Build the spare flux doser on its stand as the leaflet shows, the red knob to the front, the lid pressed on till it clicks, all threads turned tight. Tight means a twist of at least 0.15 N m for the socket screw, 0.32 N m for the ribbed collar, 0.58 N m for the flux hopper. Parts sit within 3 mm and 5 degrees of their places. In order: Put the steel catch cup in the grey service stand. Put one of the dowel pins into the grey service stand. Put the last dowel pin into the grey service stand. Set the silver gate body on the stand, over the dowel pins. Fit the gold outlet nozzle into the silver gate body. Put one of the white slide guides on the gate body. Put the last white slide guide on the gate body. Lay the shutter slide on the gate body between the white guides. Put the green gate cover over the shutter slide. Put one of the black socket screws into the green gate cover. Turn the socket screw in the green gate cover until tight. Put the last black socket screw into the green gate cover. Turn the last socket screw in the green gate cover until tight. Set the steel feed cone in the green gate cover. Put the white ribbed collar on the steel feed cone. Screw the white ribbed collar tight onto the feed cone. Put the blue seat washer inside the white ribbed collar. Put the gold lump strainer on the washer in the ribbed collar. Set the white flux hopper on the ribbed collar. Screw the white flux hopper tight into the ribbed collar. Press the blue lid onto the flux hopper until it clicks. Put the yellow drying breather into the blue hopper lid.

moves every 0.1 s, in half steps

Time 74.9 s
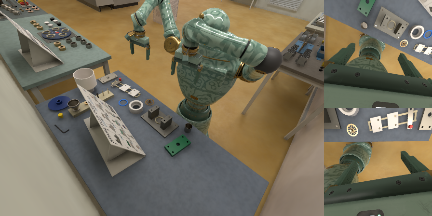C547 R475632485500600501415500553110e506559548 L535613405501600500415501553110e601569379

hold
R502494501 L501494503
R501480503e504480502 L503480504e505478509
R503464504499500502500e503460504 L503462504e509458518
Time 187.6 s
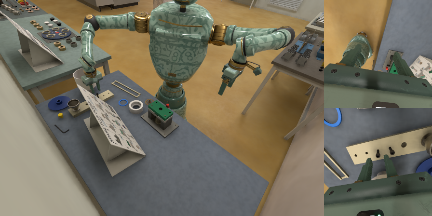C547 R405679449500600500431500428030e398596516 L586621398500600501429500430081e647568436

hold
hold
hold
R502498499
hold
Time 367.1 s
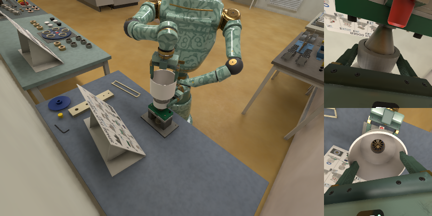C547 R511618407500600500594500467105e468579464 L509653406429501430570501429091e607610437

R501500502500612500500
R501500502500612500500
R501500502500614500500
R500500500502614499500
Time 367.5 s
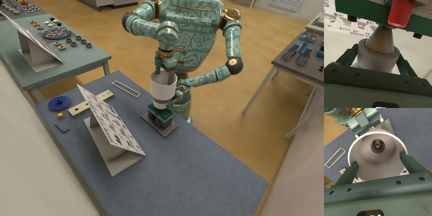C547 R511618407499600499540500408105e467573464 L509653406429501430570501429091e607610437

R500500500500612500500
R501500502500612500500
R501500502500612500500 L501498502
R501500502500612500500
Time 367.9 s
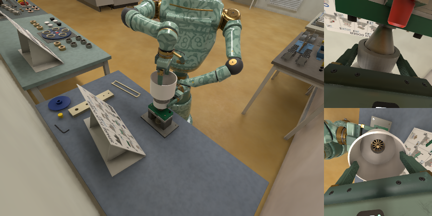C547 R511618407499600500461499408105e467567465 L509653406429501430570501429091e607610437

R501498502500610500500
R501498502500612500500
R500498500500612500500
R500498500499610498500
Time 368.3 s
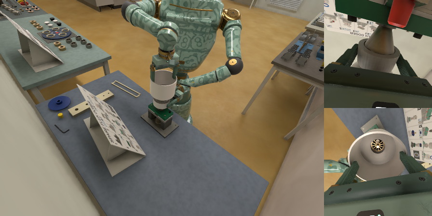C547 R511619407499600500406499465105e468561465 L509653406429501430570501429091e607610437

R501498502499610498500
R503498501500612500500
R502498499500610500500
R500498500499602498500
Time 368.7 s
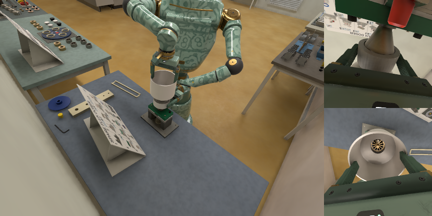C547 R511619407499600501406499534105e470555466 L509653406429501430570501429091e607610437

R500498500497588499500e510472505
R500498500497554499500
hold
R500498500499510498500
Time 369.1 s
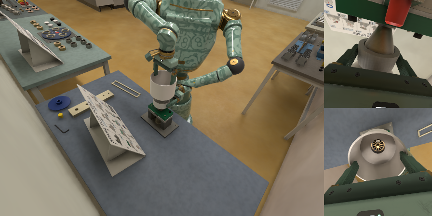C547 R511619407499600500432499573105e471552467 L509653406426501433567501426090e608609437

hold
hold
L500498500500490500520
hold
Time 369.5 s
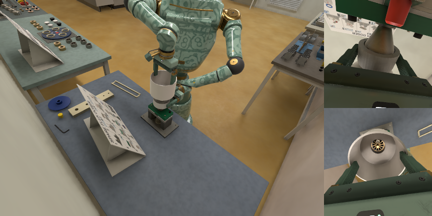C547 R510619407499600501432499574105e471552467 L509653406426501432568501426099e608609437

hold
hold
L502502499
L500516500e491506503
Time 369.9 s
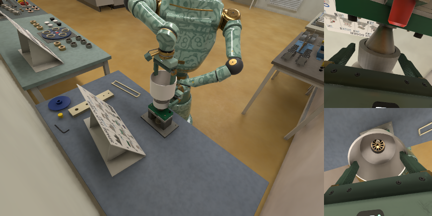C547 R510619407499600500435499576105e471552467 L509653406429501430570501429110e607610437

L500532500e486514509
L501542502e486522513
L501542502e488524515
L501534502e489520512
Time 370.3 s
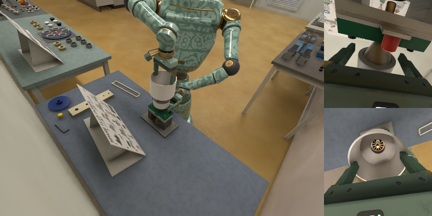C547 R510619407499600500435499576105e471552467 L508661406429501429571501429110e604614440

L501524502
L501510502
hold
hold
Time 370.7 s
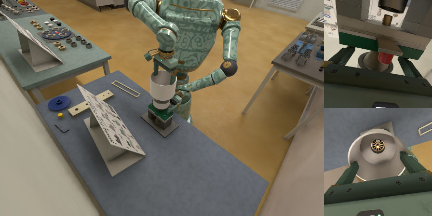C547 R510619407499600500435499576105e471552467 L509664406429501429571501429110e603616441

L500500500500500500460
L500500500500500500460
L501498502500500500464
L501498502
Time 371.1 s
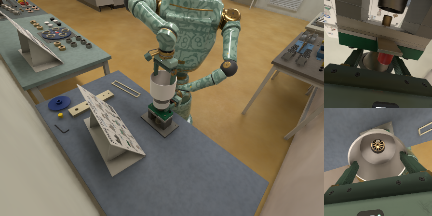C547 R510619407499600500435499576105e471552467 L509664406429501429571501429070e603616441

hold
hold
hold
hold
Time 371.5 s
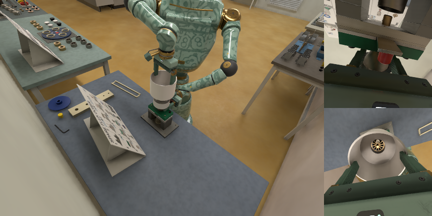C547 R510619407499600500435499576105e471552467 L509664406429501429571501429056e603616441

L501504502
L501512502
L501514502
L500508500
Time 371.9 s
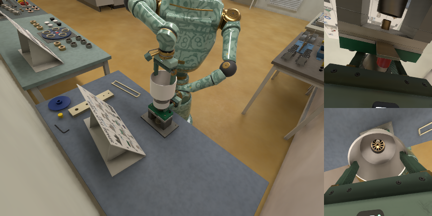C547 R510619407499600500435499576105e471552467 L509666406429501429571501429056e602617442

hold
hold
L501500502500500500460
L501500502500500500460
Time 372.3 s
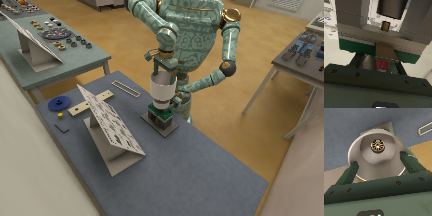C547 R510619407499600500435499576105e471552467 L509666406429501429571501429054e602618442

L501498502500500500460
L499496503500500500490
L501496502498500501490
L501496502499500503490
hold
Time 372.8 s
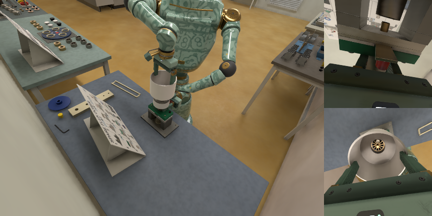C547 R510619407499600501435499576105e471552467 L509667406429501429571501429040e602618442

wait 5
L499494503
hold
hold
R501500502498526501500e496502501
R501500502497550499500
R501500502497542499500 L501494502
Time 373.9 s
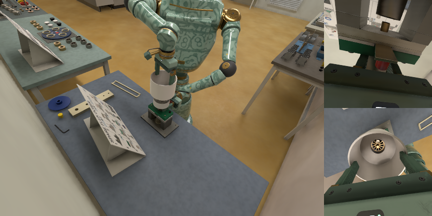C547 R511619407499600501448499585105e471551467 L509667406428501430570501428039e602618442

L501494502
hold
hold
R500502500499502498490 L501494502500498500517
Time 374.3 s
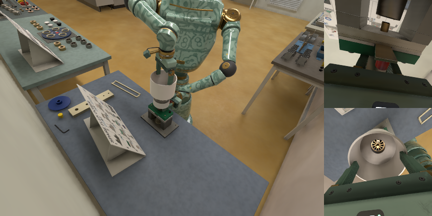C547 R511618407499600501454499589105e472551467 L509667406429501430570501429039e602618442

R500502500499502498490
R501500502498502501497 L503500501
hold
R500488500500500500500 L510500509
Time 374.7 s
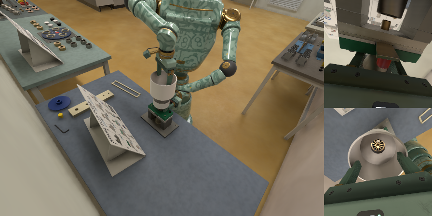C547 R511619407499600500455499589092e472551467 L509666406429501429571501429056e602617442

R500468500 L523496524
R501450502 L538494536e534498495
R503438501e498484507 L544492542e539498497
R501438502e498492505 L541492541e538500500
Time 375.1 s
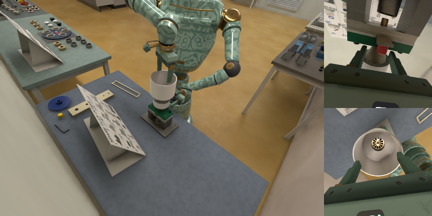C547 R511610407499600500455500589092e472548468 L515665413429501429571501429056e609617441

R500448500 L533492535e532502502
R500466500 L531482530489504506500e530502502
L535460528474510511500
R501496502 L544430529456518519500
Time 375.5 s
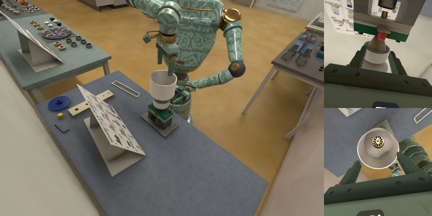C547 R511602407499600500455499589092e472546468 L522661419427493432569497427056e616617442

L553404533439524525500
L561386536426530530500e557480500
L561378536415534531500e546468493
L557376531409540531500
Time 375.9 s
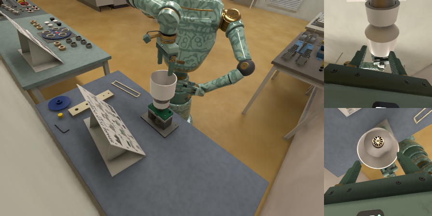C547 R511602407499600500455499589092e472546468 L534639426422452460557472422056e628613442

L553378526403542531500
L549384521398546528500
L544396517398546524500
L539408510401546519500e477438470
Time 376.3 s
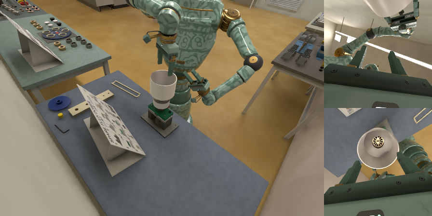C547 R511603407499600500455499589092e472546468 L545615430432432526544433441056e631603438

L535424505402544516500e464436470
L534436499403542512500
L532448495403540508500
L533458493403538501500
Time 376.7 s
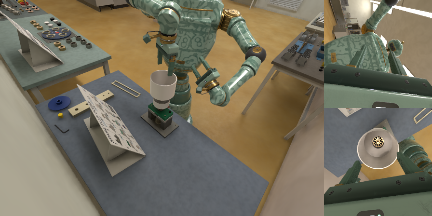C547 R511603407499600500455499589092e472546468 L552602430453465581539409484056e624590432

L536464488398536499500
L538472483392534494500e485384493
L539480478389532489500e502370506
L543488477387528485500e527378518
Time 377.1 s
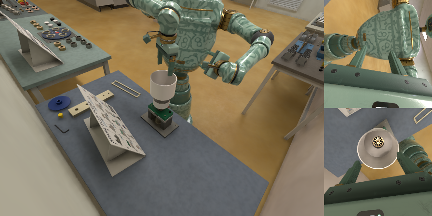C547 R511603407499600500455499589092e472546468 L559597427472524593539414534056e622568431

L547492471385524484500
L549494469386518482500
L550494466387512479500
L542490469401506481500
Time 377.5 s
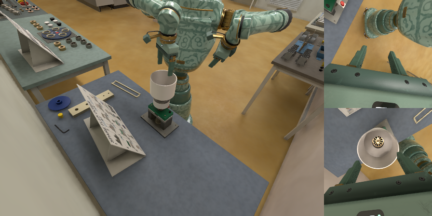C547 R511603407499600500455499589092e472546468 L570596421494592539540467586056e634549438

L533490478423502486500
L521494487451500491500
hold
hold
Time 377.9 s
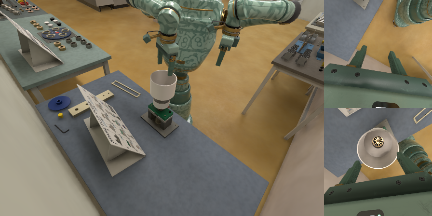C547 R511602407499600500455499589092e472546468 L575595417500600501539499592056e642545443

hold
L501498502
L501498502500500500500 B501499500
B503497500
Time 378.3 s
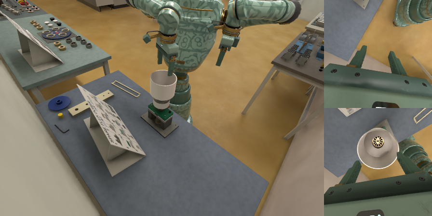C547 R511602407499600500455499589092e472546468 L575595417500600501539499592056e642545443

B506493499
B510489499
B514486499
B517483499
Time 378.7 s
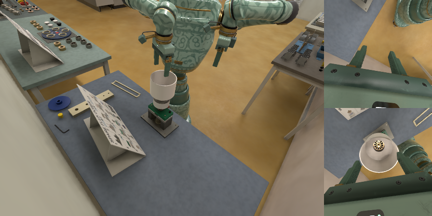C547 R505602404499600500455499590092e467546466 L569595414500600501539499592056e637545440

B519480499
B521477499
B523476499
B525474499
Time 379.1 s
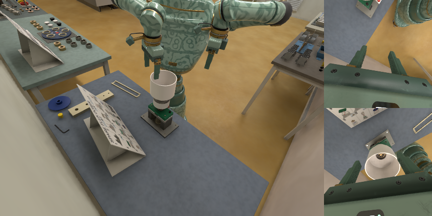C547 R494602399499600500456499590092e456546460 L558595408500600501540499592056e625545434

B525474499
B525474499
B524474498
B524475498
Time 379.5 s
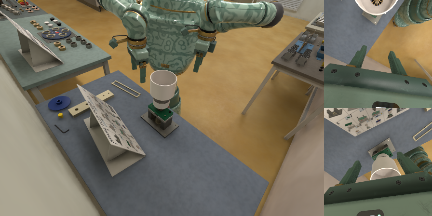C547 R482603392499600500456499590092e442546453 L546595402500600501540499592056e612545427

B522478499
B520479499
B517482499
B514485499
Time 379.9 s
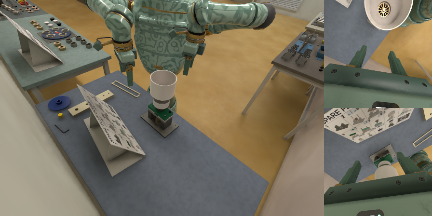C547 R469603386499600501456499590092e432546448 L533595395500600501540499592056e601545421

B511489500
B507492500
hold
hold
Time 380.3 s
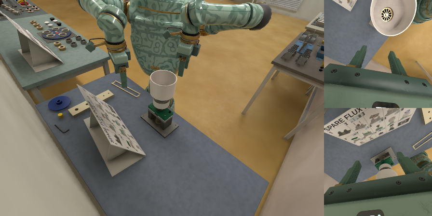C547 R465603383499600501456499590092e428546446 L529595393500600501540499591056e597545418

hold
hold
hold
hold
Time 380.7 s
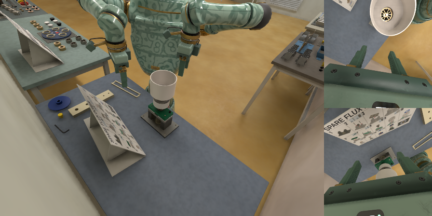C547 R465603384499600500456499590092e428546446 L529595393500600501540499591056e597545418

hold
R482514528500498500464 L530516496
R461532552500496500500 L562534489
R444546575500494500500 L588548484
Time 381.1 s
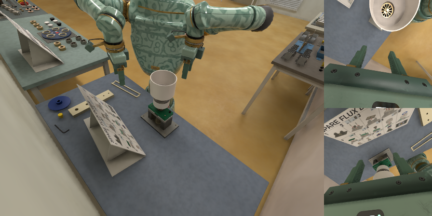C547 R461606389499600500455499589059e420546448 L535598392500600501540499591056e602547420

R435552587500490500500 L601554479
R431554592500490500500 L609560478
R431554592502488499500 L609560478
R431556592502488499500 L609560478
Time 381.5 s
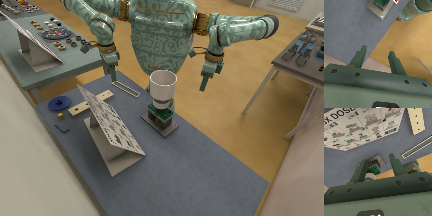C547 R448617407499600499449500586056e400549460 L557610387500600501540499591056e617556428

R430558591503488501500 L605556478
R425560588503488501500 L587548482
R422560585502486499500 L566536487
R417560576502486499500 L534518494
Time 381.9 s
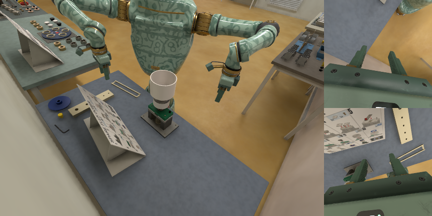C547 R433629424500600500441500581056e384556475 L575620383499600501541499591056e625563435

R410562568503486501500 L512506498
R406562557501486502500
R401564550501486502500 L500498500
R398564541500486500500
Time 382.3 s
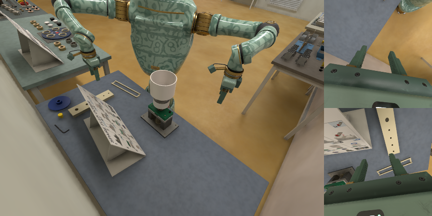C547 R413642437500600500433500574056e373567494 L576621383500600501541499591056e626564436

R396562529500486500500
R390560518501486502500
R389560510501486502500
R388558502501488502500
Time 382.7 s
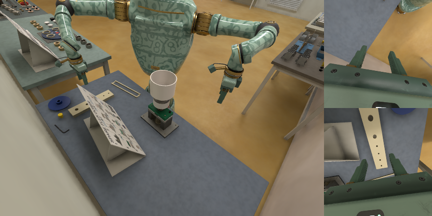C547 R391655441500600501426500567056e370575505 L576621383500600501540499591056e626564436

R387558493500488500500
R388556489498488501500
R387558487498488501500
R391562486499488503500e509522459
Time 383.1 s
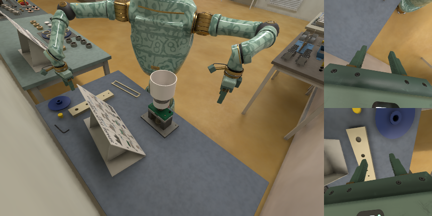C547 R371666440501600501421500561056e371579504 L576621383500600501540499591056e626564436

R393566487499490503500
R404568487499492503500
R418570489498492501500
R445558490
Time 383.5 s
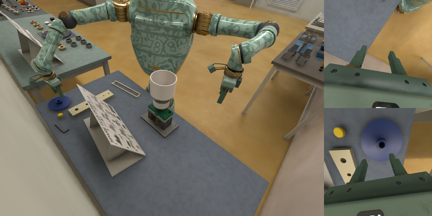C547 R348682438501600502416500555056e375588492 L576621383500600501540499591056e626564436

R470544494497496503500
R490524495
hold
hold
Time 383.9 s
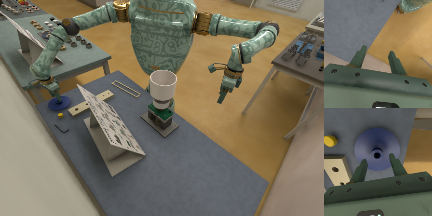C547 R344688437500600501415500553056e377594488 L576621383500600501540499591056e626564436

hold
hold
hold
R501498497 L500500500
R501498496 L500502500
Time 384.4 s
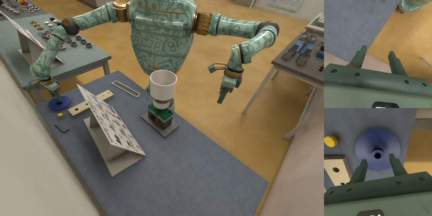C547 R344688437500600500415500553056e377593488 L576621383500600501540499591056e626564435

hold
hold
hold
R501522502
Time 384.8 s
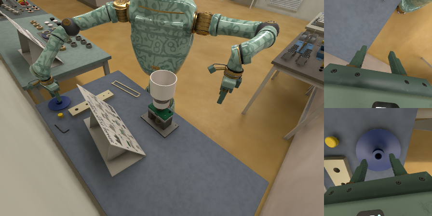C547 R344688436500600500415500553056e377594488 L576622383500600501540499591056e626564435

R501542502
R501546502502500499500
R500532500
R500518500
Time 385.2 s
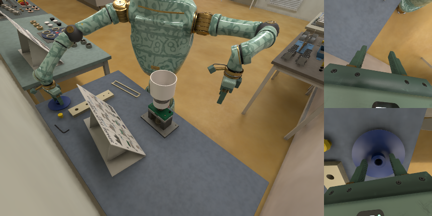C547 R344696436500600501415500553056e381601483 L576622383500600501540499591056e626564435

hold
hold
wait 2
R501498502500500500460
R501498502500500500460
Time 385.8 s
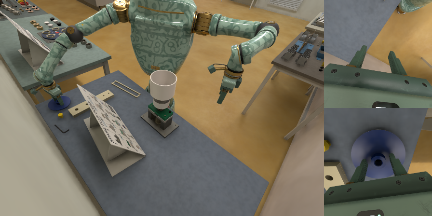C547 R344697436500600501415500553041e382601483 L576622383500600501540499591056e626564435

R500500500500500500460
R500500500500500500490
R500500500500500500490
R500500500500500500490
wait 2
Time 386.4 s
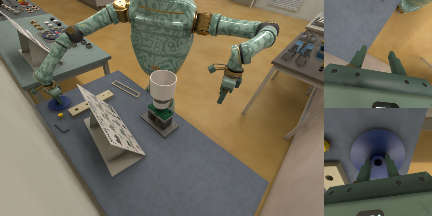C547 R344697436500600501415500553035e382602483 L576622383500600501540499591056e626564435

hold
hold
R501468502
R501436502
R501404502e462424541
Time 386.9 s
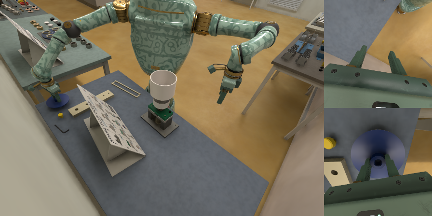C547 R344688436500600501415499553035e379596486 L576622383500600501540499591056e626564435

R501388502e466422542
R501382502e474432545
R501382502e481444543
R501384502e487448536
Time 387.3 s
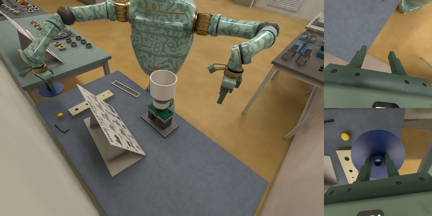C547 R344667436499600501415499553035e373582496 L576622383500600501540499591056e626564435

R500388500e492456531
R500410500e495466521 Le499492498
R500438500
R500466500
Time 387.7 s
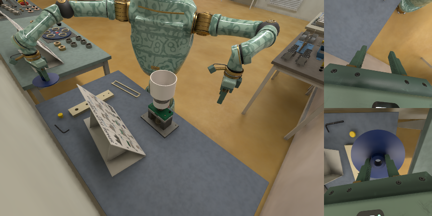C547 R344648436500600501415499553035e371575500 L576621383500600501540499591056e626563435

hold
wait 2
R501498502
B500500501
B503503510
